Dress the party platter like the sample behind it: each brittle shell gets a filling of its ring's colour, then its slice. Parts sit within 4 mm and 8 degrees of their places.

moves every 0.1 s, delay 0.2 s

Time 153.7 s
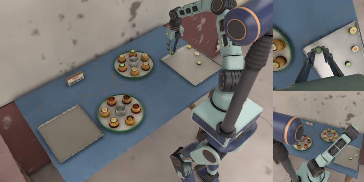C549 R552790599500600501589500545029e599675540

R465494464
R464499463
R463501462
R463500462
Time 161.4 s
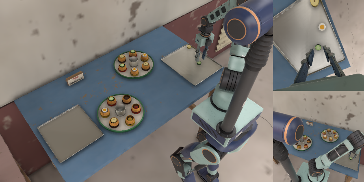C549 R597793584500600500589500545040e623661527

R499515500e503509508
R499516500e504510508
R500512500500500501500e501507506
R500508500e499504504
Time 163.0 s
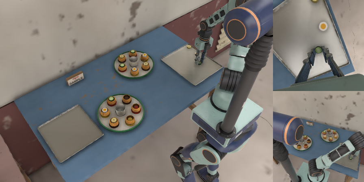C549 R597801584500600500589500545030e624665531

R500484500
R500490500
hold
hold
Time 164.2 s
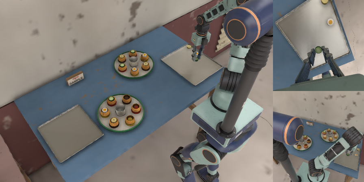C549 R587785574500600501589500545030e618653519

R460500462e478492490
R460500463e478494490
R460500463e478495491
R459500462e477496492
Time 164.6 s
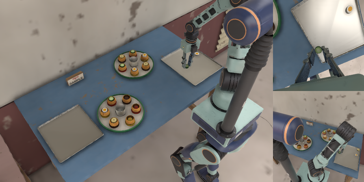C549 R569785557500600501589500545030e608649514

R459500462e477497492
R460500463e477498493
R461500463e477499493
R460500462e476501494
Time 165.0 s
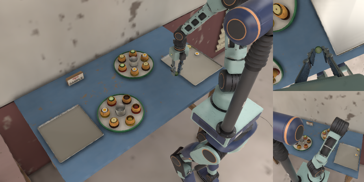C549 R551785540500600501589500545030e598646509

R459500462e475502494
R459500463e475504494
R459500462e474505494
R461500462e474506495
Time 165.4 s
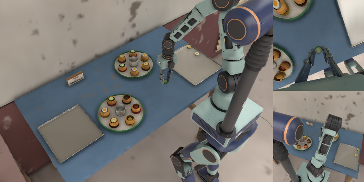C549 R534785524500600501589499545030e587646506

R459500462
R459500462500500500500
R460500463
R460500463
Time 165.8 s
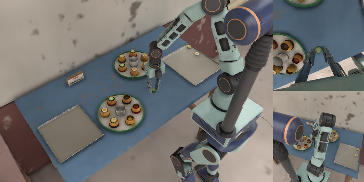C549 R516785507500600501589499545030e574649503

R465501467
R470503471e478512495
R480506481
R489507490
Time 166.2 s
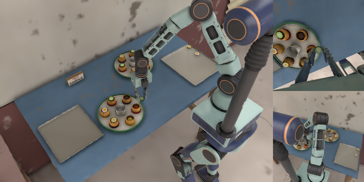C549 R500785490501600501589499545030e561653498

R496505497
hold
R500500500
hold
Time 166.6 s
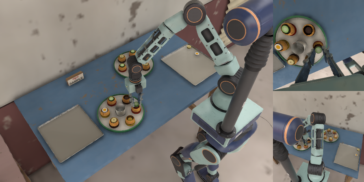C549 R494788485501600501589499545030e556657498

R500500500
R500504500
R500508500
R500509500499500500500
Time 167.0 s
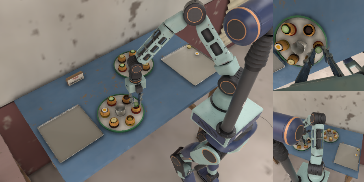C549 R494788485500600501589499545030e556657498

R500507500
R500505501
hold
R500501500
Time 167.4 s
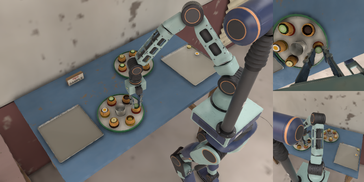C549 R494791485500600500589500545030e554659499

R500500500500500500510
hold
hold
hold
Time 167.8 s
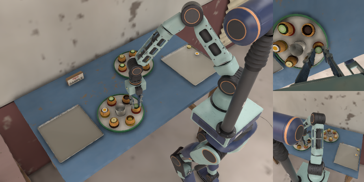C549 R494792485500600500589500545033e554659499

R500499500
R502494502
R506488507
R515487517500503500500
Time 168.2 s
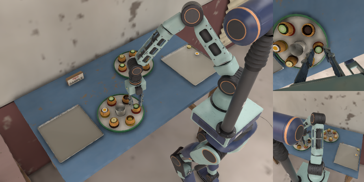C549 R494791485500600500589500545040e554659499

R524490527500507500500
R530494535500508500500
R533498538500507500500
R534500539500507500500e525492512
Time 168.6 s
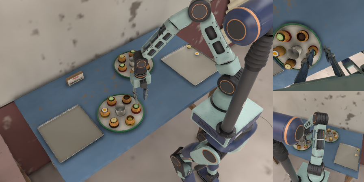C549 R501786494500600500592500539040e561654500

R535500541500508499500e525494512
R535500541500508499500e524495510
R535500540500508499500e523496508
R534500539501508500500e522496508
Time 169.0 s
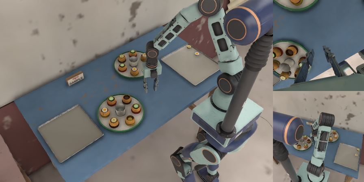C549 R516786512500600499596500528040e573650504

R534500539501508500500
R534500540500507499500
R535500540500507499500
R534500540500508500500
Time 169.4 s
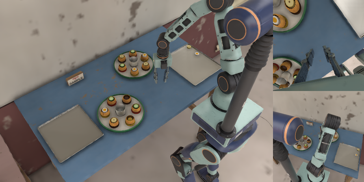C549 R531786529500600500599500516040e583648508

R534500539501508500500
R535500539501508499500
R534500540500508499500
R534500540500507500500e519507513
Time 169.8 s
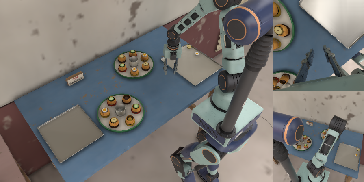C549 R547786547500600500600500505040e592649513

R535500540501507500500e520507513
R535500539501508499500e518508513
R534500540501508499500
R535500540500508500500
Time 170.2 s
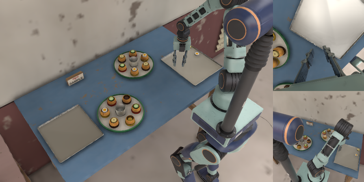C549 R562786565500600499600500493040e600652518

R535500540500508500500
R535500540501507499500
R533500539501507499500
R534501540501508500500
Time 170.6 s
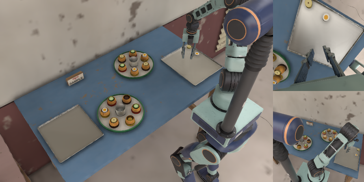C549 R577786583500600499598500481040e607657525

R535503539501508500500
R531508535501508500500e514521517
R524512528501508500500e511521517
R514515517501507500500
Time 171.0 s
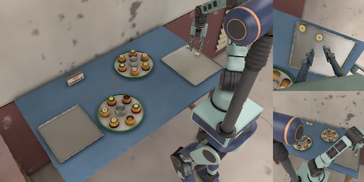C549 R591787600500600499595500470040e613664532

R506514508501506499500
R501509502
hold
R500500499500500500500
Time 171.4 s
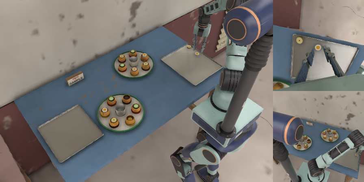C549 R597793606501600500592499461040e616671537

hold
hold
R499508501
R499515501
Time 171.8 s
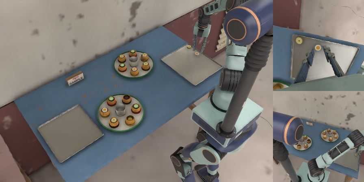C549 R597793606501600500592499461040e615672538

R500517501
R500513500
R500508500
R500505500
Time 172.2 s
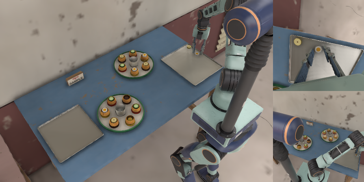C549 R597799607501600500592499461040e615674540

R500502500
hold
R500500500500500501489
R500500500
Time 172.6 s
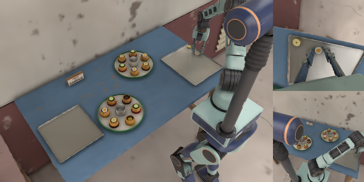C549 R597801607501600500592499461040e615676541

hold
hold
R500498500
R500491500
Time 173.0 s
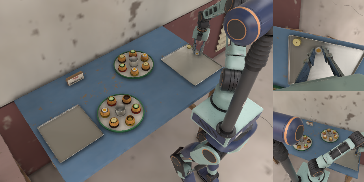C549 R597801607500600500592500461029e615676541

R499483498
R494474492
R488468485
R479472474
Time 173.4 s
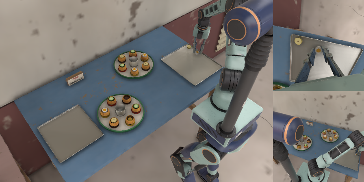C549 R596796606500600500592500461029e615673539

R472481465e489474477
R467491460e487477479
R466497458e485481481
R467500458e484483482
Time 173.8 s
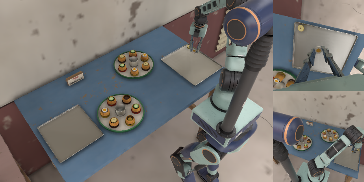C549 R586785594500600500592500461029e612662530

R467500458e483485483
R467500458e483487483
R467500459e484489484
R466500459e483490484
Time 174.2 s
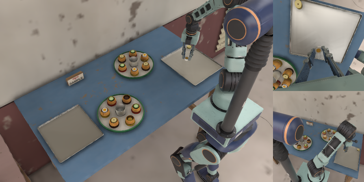C549 R572785575500600500592500461029e604654521

R466500458500500500500e483491484
R467500458
R467500458
R467500458499500500500
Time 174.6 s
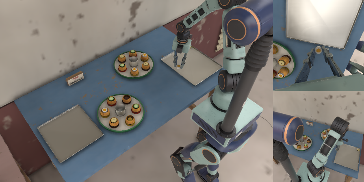C549 R557785556500600501592500461029e597649513

R467500458
R466500458
R466500458
R467500459
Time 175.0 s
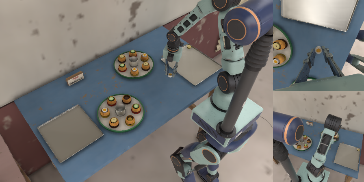C549 R543785537501600500592499461029e588646506

R467500458e483501490
R466500458e483502491
R466500459e481503490
R466500458e479503489
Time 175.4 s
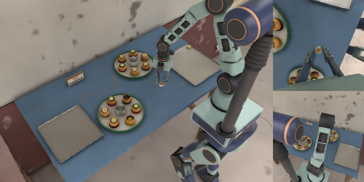C549 R529785519501600500592499460029e580645500

R467500457e478504489
R467500458e478506489
R466500458
R466500458
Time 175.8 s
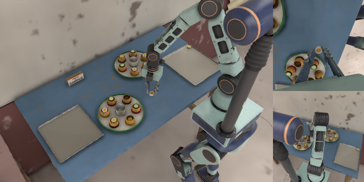C549 R514785500501600500592499460029e571647495

R467500459
R467500459
R467500459
R470501462e478513489
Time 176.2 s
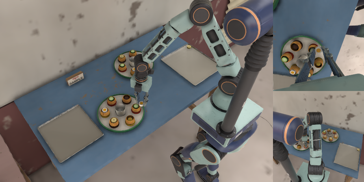C549 R500785482501600500592499460029e560650489

R475503469
R484505479
R491507488
R496505496
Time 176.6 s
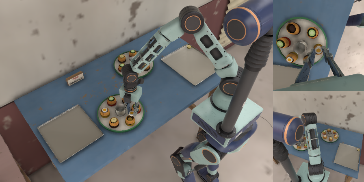C549 R488786466501600500592499461029e550656483

R499502500
hold
hold
R500505500
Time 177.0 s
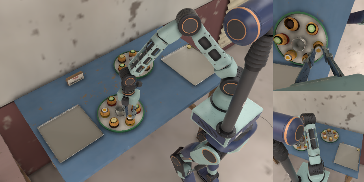C549 R486788464501600500592499461029e548657482

R500509500
R500509500
R500507500
R500505500
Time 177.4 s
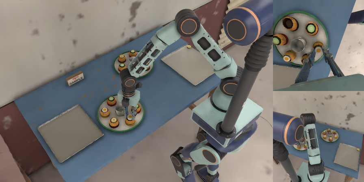C549 R486790464501600500592499461029e547658482

hold
R500501500
R500500500500500500510
hold
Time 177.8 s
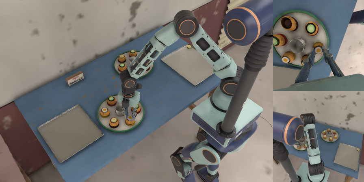C549 R486792464501600500592499461029e546659482

hold
hold
R500499500
R502493503
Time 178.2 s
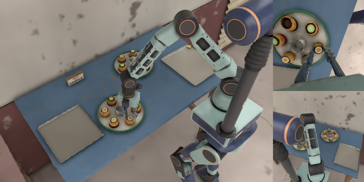C549 R486792464501600500592499461040e546659482

R505488508
R512487520500502500500
R520490532500503500497
R526494541500504500500
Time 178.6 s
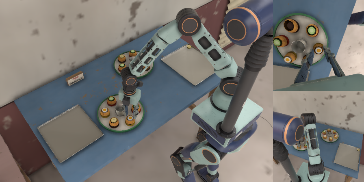C549 R488788467500600500592500460040e548658482

R528498544500504500500e522490520
R529500546500503499500
R530500547500503499500
R530500546500504499500
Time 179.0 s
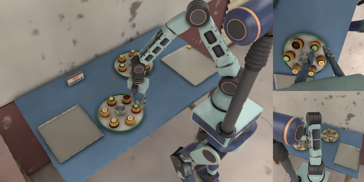C549 R499786485500600500589500455037e557652489

R529500546500504500500
R529500547500504500500
R530500547500504500500
R530500546501504499500
